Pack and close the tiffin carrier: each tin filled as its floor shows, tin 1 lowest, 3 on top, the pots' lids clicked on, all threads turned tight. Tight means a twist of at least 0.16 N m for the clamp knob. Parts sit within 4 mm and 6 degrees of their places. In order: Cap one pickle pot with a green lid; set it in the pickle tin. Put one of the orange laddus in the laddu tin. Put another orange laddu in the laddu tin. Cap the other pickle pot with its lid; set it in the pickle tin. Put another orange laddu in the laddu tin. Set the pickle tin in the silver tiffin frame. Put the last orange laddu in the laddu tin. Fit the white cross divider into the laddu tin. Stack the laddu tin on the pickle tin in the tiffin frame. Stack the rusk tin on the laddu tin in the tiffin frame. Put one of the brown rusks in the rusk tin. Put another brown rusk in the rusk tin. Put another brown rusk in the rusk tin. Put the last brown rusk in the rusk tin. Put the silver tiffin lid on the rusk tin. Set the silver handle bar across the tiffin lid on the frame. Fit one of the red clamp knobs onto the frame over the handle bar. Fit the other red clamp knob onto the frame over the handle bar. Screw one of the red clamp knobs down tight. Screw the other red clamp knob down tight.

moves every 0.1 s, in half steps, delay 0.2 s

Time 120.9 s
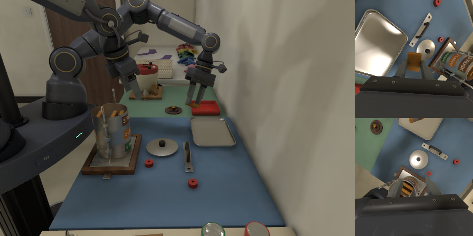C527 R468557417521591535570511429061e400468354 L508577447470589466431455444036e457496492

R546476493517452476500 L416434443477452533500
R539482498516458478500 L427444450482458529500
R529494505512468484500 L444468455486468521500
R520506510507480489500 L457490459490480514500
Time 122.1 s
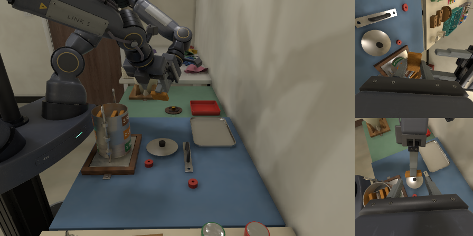C527 R482555419519579559595500470061e414479339 L484564427468569435478428434036e442484496

R499504504500500500503
R502512512
R502524520500502500500
R504530526
R504530524
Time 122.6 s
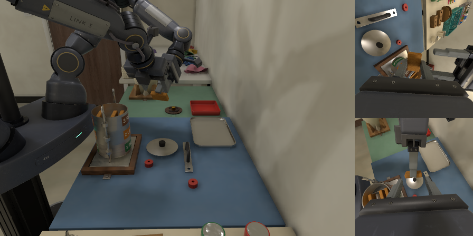C527 R482557421519579559595500470061e416480341 L484564427468569435478428434036e442484496

R504524520
R502516512
R500508506
hold
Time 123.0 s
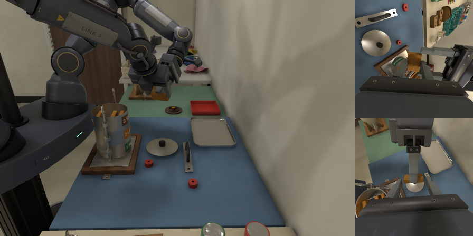C527 R484563426519579559595500469064e420482344 L484564427468569435478428434036e442484496

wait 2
R497498499500500500497
R497498499500500500496
hold
R499498498500500500497
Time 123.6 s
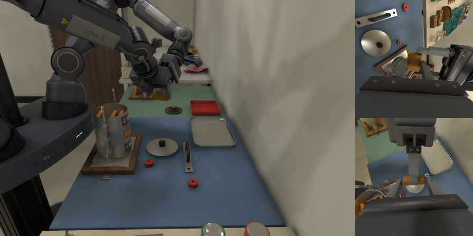C527 R484564426519579559595500469064e420483345 L484564427468569435478428434036e442484496

hold
R497498499500500500497
hold
hold
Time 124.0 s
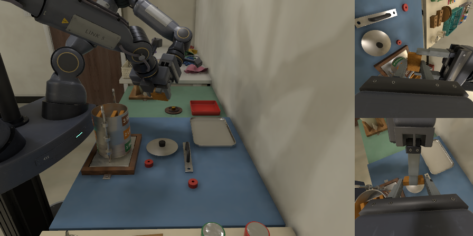C527 R484564426519579559595500469056e420483345 L484564427468569435478428434036e442484496

hold
hold
L497498499500498500507
hold
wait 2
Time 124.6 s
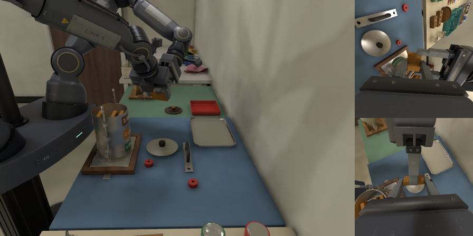C527 R484564426519579559595500470056e420483345 L484564427469569434478428434036e442484496

hold
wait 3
L501490508
R497500499500502500500 L505480515
R491500499498508501500 L510474524502500499500
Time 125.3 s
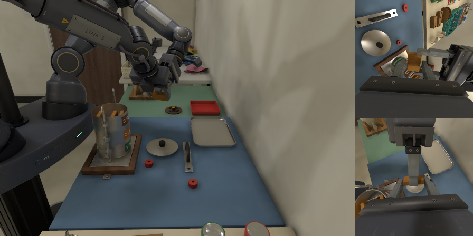C527 R484564426519579559595500469056e420483345 L484564427469569434479428434043e441484496

R480500496493516504500 L514476529506502498500
R463500495486530509500 L508498525511502494500
R447502492479546513500 L502524512518500490500
R425502489473560521500 L496558501527500487500
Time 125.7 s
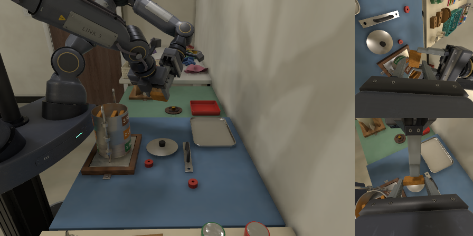C527 R482564426522581554592501461056e415477350 L487560433469571436478430433043e440482496

R411502485473568526500 L494582496536500482500
R403504485474574531500 L491608492547500476500
R399506486475576533500 L489620491552500473500
R405510486479570534500 L491612492550500473500
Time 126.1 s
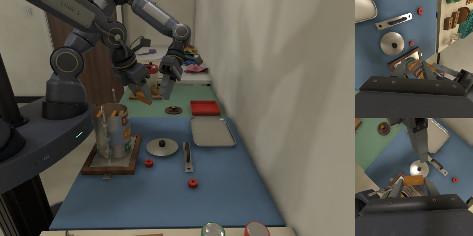C527 R463565423524594523560504420056e397466369 L486577433479589459470454416043e442481491

R413510490485562532500 L494598494545500477500
R424510493490554528500 L494582494538502481500
R442508496493542523500 L494560496529502484500
R460504498495528516500 L495540497520500489500e522508451
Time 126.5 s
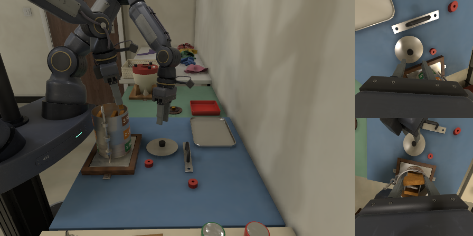C527 R446567421510599505521502402056e389465378 L485598432493599487465486408043e452482475

R477502499499516509500 L497522499511498494500
R487500500 L498510501505500496500
L497502499
hold
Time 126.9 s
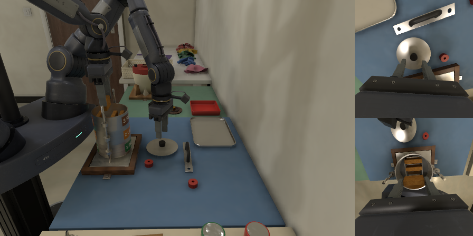C527 R439568421500600501502501400056e389465379 L485606432500600500464499407043e455484468

hold
R497506499498500501500 L498504501501498502497
R497514497 L498512501
R497528497 L498522501
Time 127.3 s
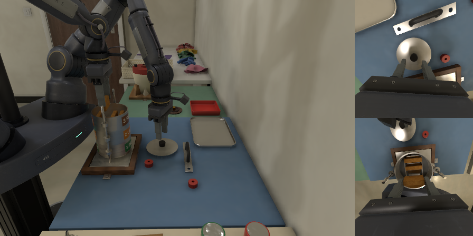C527 R439568421500600501502501400056e389465380 L484606432500600500464500407043e455484467

R497538497 L497528499502500499496
R497540499 L497530499
R497536499 L497528499
R497530499 L499524498
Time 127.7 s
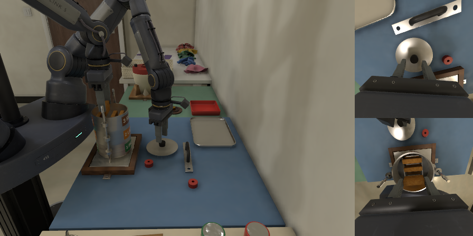C527 R439575420500600500502500400056e392467383 L484611432499600501464500407043e459487465

R498522501 L497518499
R496514501 L497512499500498500497
R496508499 L497508499
hold
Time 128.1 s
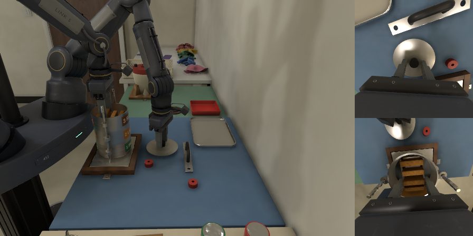C527 R439581421500600500502500400056e394468385 L484616432499600501465500406036e461490463

hold
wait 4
R500498500500500500505 L500500500499500498464
hold
R497500499
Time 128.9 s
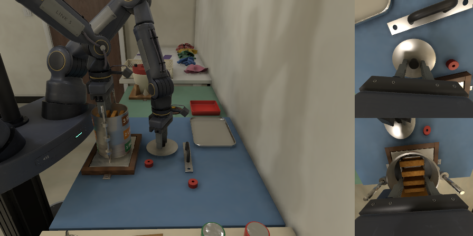C527 R439582421500600500502500400056e395469385 L484617432499600501465500406036e461490463

hold
hold
hold
hold
